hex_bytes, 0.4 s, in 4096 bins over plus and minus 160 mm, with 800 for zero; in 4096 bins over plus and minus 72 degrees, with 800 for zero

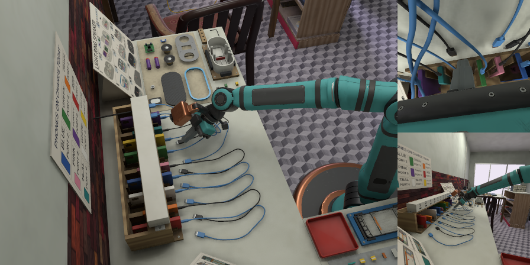R -77 1070 756, -67 70 -25, 34 0 -94, 0. Camera 1964, -2 81 59, 100 3 0

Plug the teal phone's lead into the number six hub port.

82673586D800800800CA7
